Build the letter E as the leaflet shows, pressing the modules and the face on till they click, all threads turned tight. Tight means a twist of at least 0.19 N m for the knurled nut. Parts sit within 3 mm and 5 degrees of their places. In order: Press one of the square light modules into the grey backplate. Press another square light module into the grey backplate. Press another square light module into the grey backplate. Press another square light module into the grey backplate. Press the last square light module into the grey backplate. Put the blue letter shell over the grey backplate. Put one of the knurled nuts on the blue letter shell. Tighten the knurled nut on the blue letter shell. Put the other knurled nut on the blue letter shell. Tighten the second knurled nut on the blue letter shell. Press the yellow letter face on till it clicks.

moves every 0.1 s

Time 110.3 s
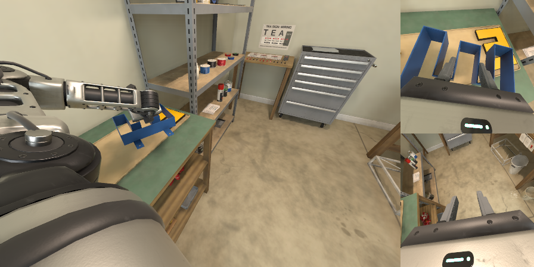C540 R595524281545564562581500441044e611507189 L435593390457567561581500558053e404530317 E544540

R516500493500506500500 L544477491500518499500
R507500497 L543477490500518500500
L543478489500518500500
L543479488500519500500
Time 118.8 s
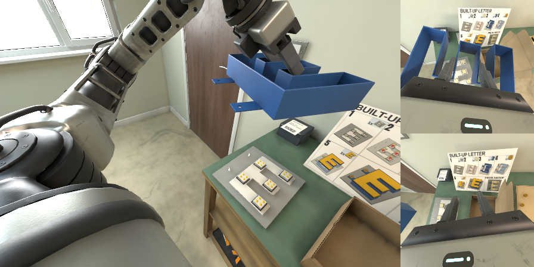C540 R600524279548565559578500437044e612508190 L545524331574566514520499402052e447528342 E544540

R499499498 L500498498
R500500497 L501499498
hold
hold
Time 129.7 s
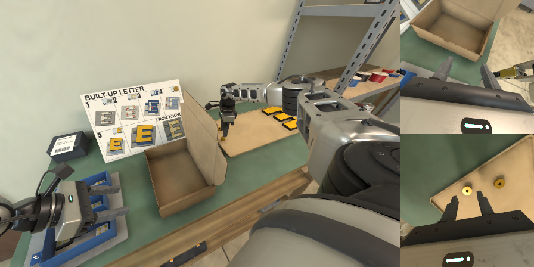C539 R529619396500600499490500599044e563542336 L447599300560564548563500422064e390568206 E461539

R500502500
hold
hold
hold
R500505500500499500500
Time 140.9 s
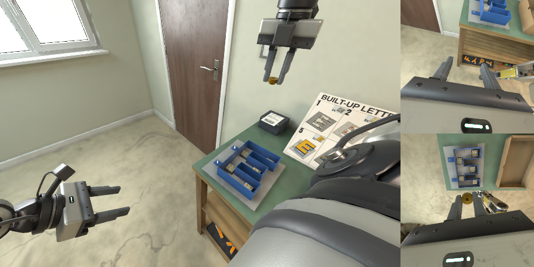C539 R549538346499600500582501443024e598496295 L447599300559564549563500423064e390568205 E461539

R533539490500488499500
R532542492500487499500
R530544495499486499500
R525546501500485500500
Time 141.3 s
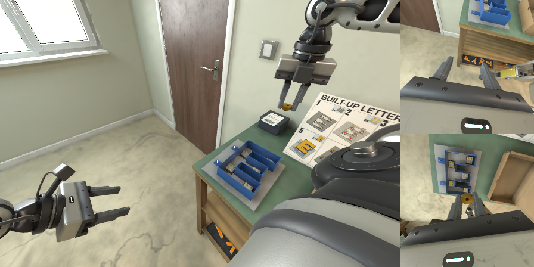C539 R562556343500600500592500460024e607505286 L447599300559564549563500423064e390568205 E461539

R518548507500485500500
R508547515500485499500
R497545523500485499500
R486541529500486500500
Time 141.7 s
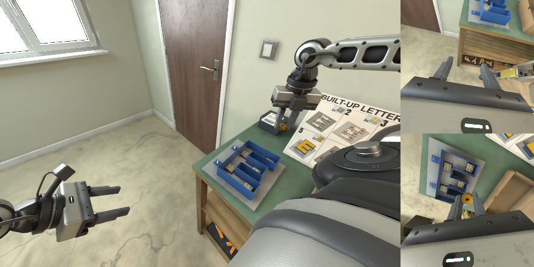C539 R566577349500600499598500482024e607510291 L447599300559564549564500423064e390568205 E461539

R478536533501487500500
R474531535501488500500
R471527536501490500500
R469525536501491500500
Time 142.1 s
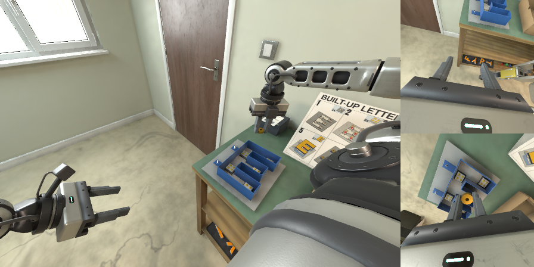C539 R556591364500600500600500501024e601525309 L447599300559564549564500423064e390568205 E461539

R468525536501491500500
R471530532500490500500
R476536527500490500500
R485540517501491500500
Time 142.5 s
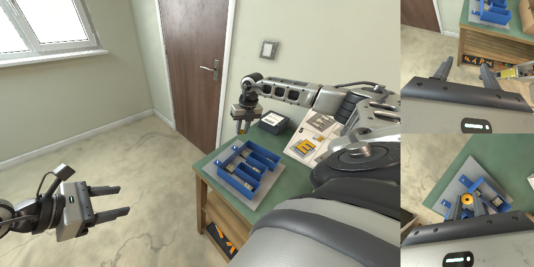C539 R543605378500600499599500516024e588544322 L447599300559564549564500423064e390568205 E461539

R494540507501492500500
R499531501501494500500
R500520500500497500500
R500509500
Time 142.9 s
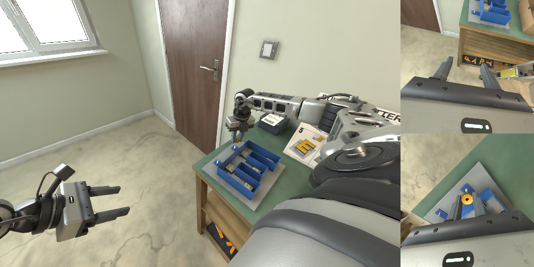C539 R542619380500600500597500525024e585550323 L447599300559564549564500423064e390568205 E461539

hold
hold
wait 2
R499504500500500501500
R499509499501499501500
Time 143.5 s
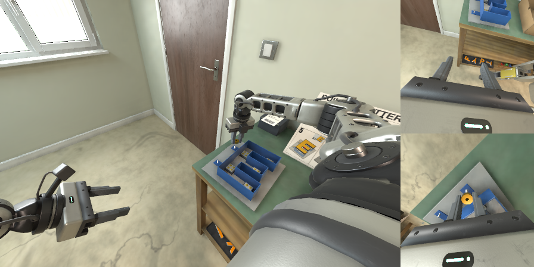C539 R542620380500600500597500525024e585550323 L447599300559564549563500423064e390568205 E461539

R499510499
R499508500
R500506500
R500505500
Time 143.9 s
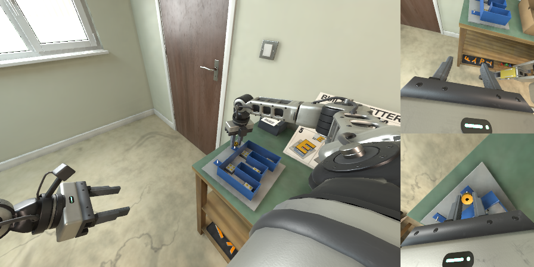C539 R541624379499600500597500526024e584551323 L447599300559564549563500423064e390568205 E461539

R500504500
R500504500
R500504500
R500505500
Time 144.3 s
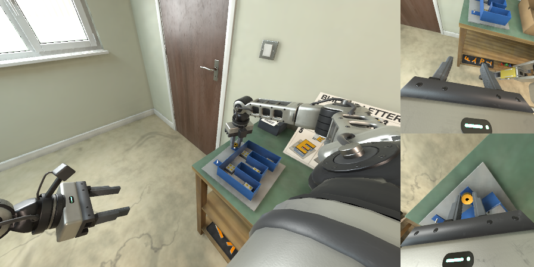C539 R541626379499600501597500526024e584552323 L447599300559564549563500423064e390568205 E461539

R500505500
R500505500
R500503500
hold
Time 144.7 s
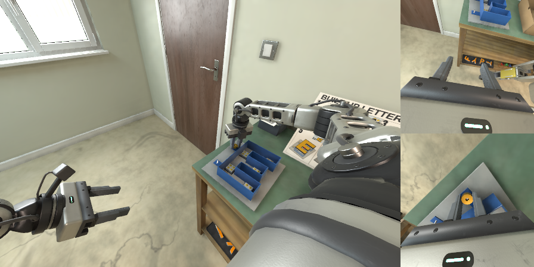C539 R542627380500600501597500526024e583553324 L447599300559564549563500423064e390568206 E461539

hold
R500502500500522500500
R500502500500544500500
R500502500500553500500e499497502
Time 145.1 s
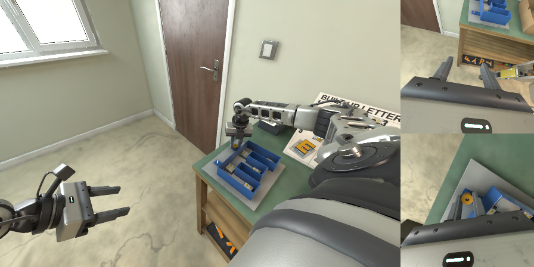C539 R542627380500600501599500484024e583553324 L447599300559564549563500423064e390568206 E461539

R500502500500554500500
R500502500500553500500
R500502500500553500500
R500502500500554500500
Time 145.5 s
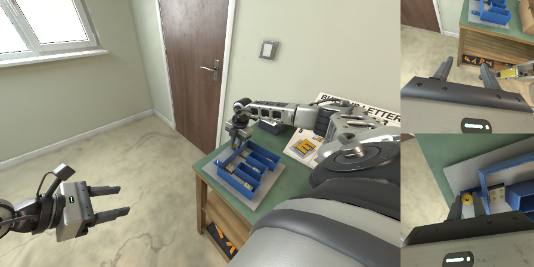C539 R542627380500600500566500425024e583552324 L447599300559564549563500423064e390568206 E461539

R500502499500554500500
R500502499500554500500
R500502499500553500500
R500502499500553500500
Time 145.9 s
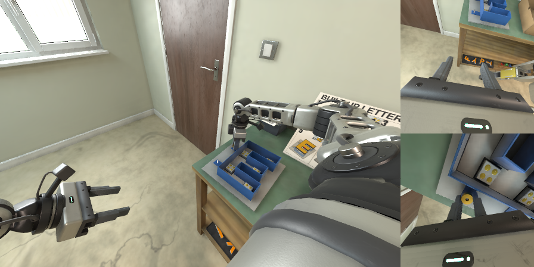C539 R542627380500600500482500402024e583553324 L447599300559564549563500423064e390568205 E461539

R500502500500550500500
R500502500500532500500
hold
hold
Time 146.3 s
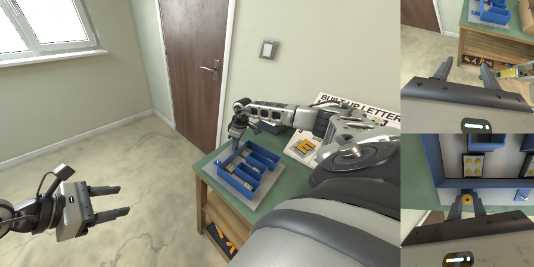C539 R542627380500600500447500415024e583553324 L447599300559564549563500423064e390568205 E461539

hold
R500500500
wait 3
R500500500500500500510
R500500500500500500508
hold
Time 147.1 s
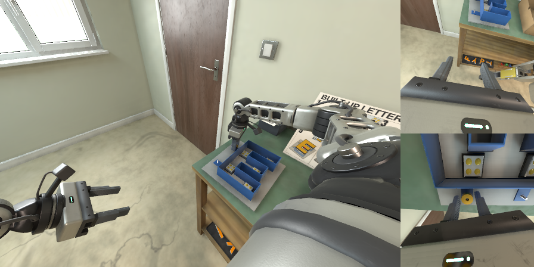C539 R542627379500600500447500415033e583553324 L447599300559564549563500423064e390568205 E461539

hold
hold
hold
R500500500500492500500
R500500500500472500500
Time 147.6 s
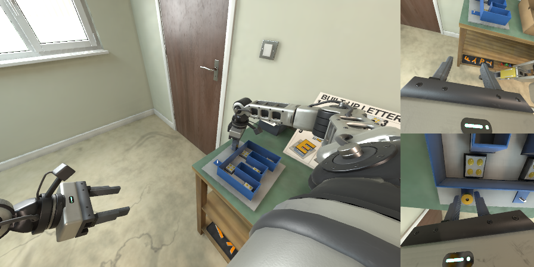C539 R542627379500600500456500410032e583553324 L447599300559564549563500423064e390568205 E461539

R500500500500454500500
R500500500499447500500
R500500500499446500500
R499501500500447500500
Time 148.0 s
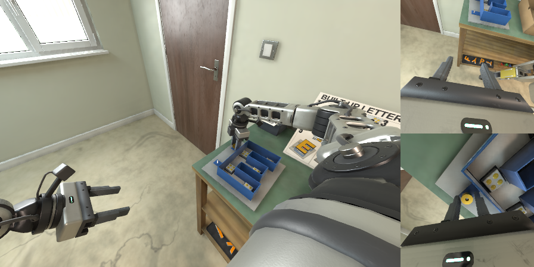C539 R542627379500600499523499403032e583553324 L447599300559564549563500423064e390568205 E461539

R500500500500447501500
R500500500500446501500
R500500500500446500500
R500500500500446500500
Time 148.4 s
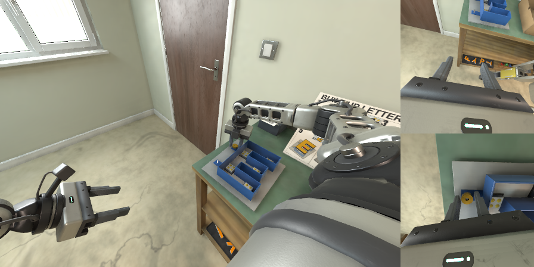C539 R541627379500600500591500458032e583553324 L447599300559564549563500423064e390568205 E461539

R500500500500447500500
R500500500500447500500
R500500500500446500500
R500500500500446500500
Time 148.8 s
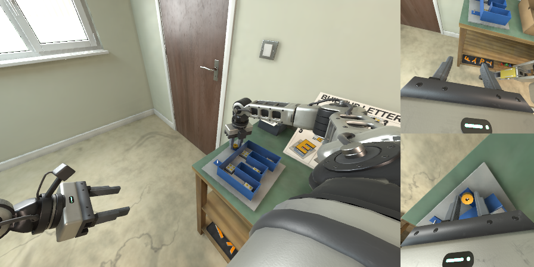C539 R541627379500600500596500527032e583552324 L447599300559564549563500423064e390568205 E461539

R500500500499447500500
R500500500499447500500
R500500500500446501500
R500500500500446501500
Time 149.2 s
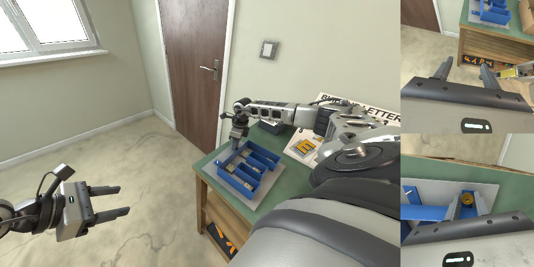C539 R542627379500600500537500593032e583552324 L447599300559564549563500423064e390568205 E461539

R500500500500447500500
R500500500500447500500
R500500500499446500500
R500500500499446500500
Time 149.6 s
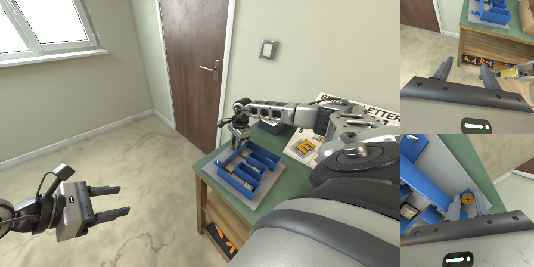C539 R542627379500600500468501595032e583552324 L447599300559564549563500423064e390568205 E461539

R500500500500446500500
R500500500500447501500
R500500500500447500500
R500500500500446500500
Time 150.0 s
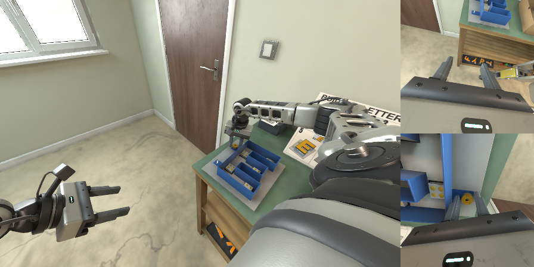C539 R541627379500600500406500533032e583551324 L447599300559564549563500423064e390568205 E461539

R500500500500454500500
R501500500500476500500
R500500500500493500500
R500500500
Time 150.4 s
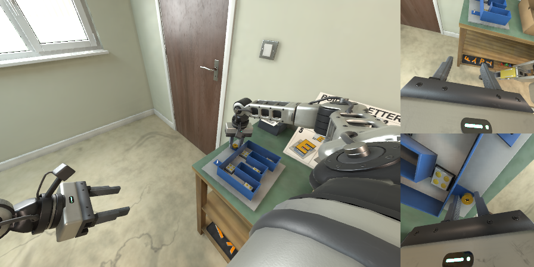C539 R541627379500600500400500501032e583551324 L447599300559564549563500423064e390568205 E461539

hold
R500499500500501500468
R500498500
R501498501500508500500
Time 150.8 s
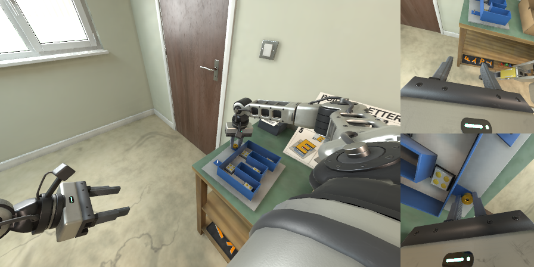C539 R541627379500600500400500503024e583551324 L447599300559564549563500423064e390568205 E461539

R500498501500529500500
R500498501500546500500
R501498501500553500500
R501498501500554499500
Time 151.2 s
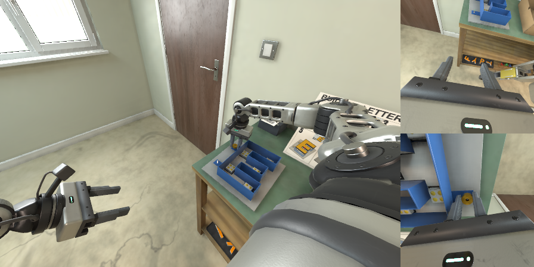C539 R541627379500600499424500565024e583551324 L447599300559564549563500423064e390568205 E461539

R501498501500554499500
R501498501501554499500
R501498500501554499500
R501498500500553500500
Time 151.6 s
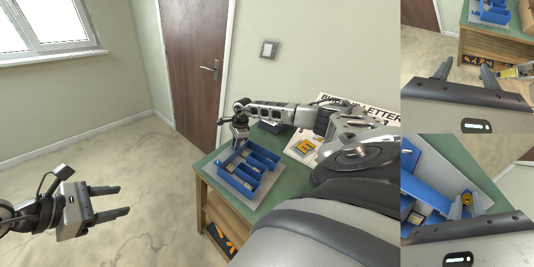C539 R541627379500600500485500599024e583552324 L447599300559564549563500423064e390568205 E461539

R501498500500553500500
R501498500500554499500e500497501
R501498500500554499500
R501498500500554499500
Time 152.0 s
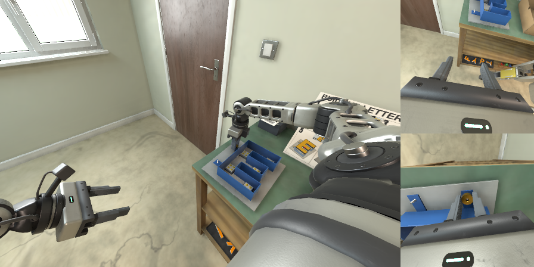C539 R541627379500600499561501579024e583551324 L447599300559564549563500423064e390568205 E461539

R501498499500554499500
R501498499500554499500
R501498499500553499500
R501498499500553499500
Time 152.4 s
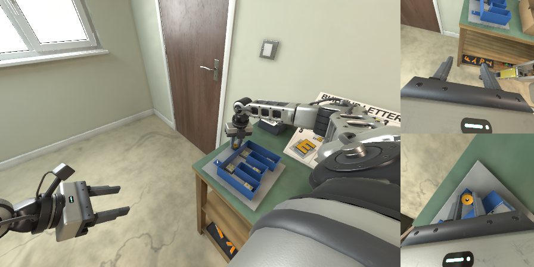C539 R542627380500600500600500501024e583552324 L447599300559564549563500423064e390568205 E461539

R500499499500554499500
R500499499500554499500
R500499499500554499500
R500499499500554499500
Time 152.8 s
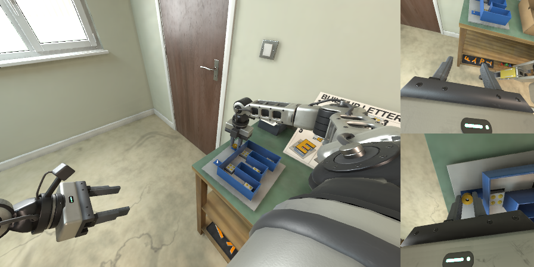C539 R542627380500600500569500428024e583552324 L447599300559564549564500423064e390568205 E461539

R500499499500553499500
R500499499500553499500
R500499500500554500500
R500499500500554500500
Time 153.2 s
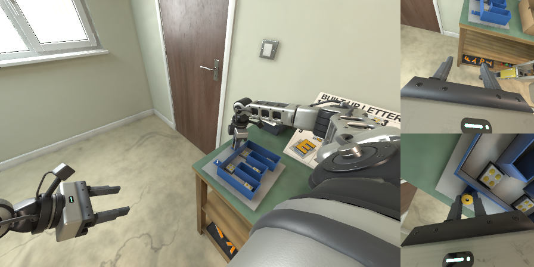C539 R542627379500600500506500400024e583553323 L447599300559564549564500423064e390568205 E461539

R500499500500554500500
R500499500500545500500
R500499500500524500500
R500499500500507500500
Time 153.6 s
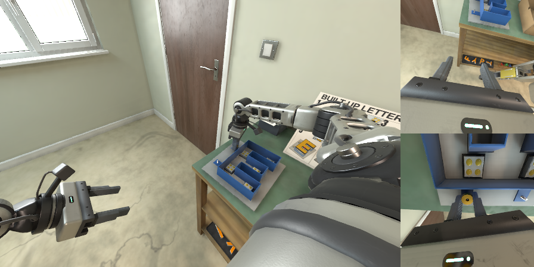C539 R542627379500600500447500415024e583554323 L447599300559564549563500423064e390568205 E461539

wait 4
R500498500
hold
hold
R500498500500500500510
R500498500500500500508
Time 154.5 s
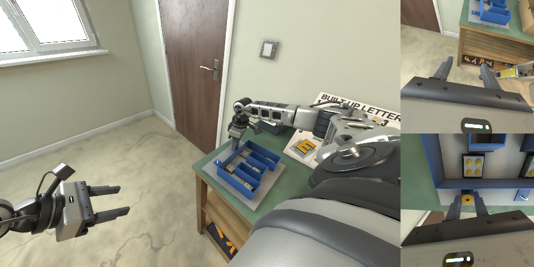C539 R542627379500600500447500415034e583554323 L447599300559564549563500423064e390568205 E461539

R500498500
hold
R499500500
R499499500
R500499500500492500500
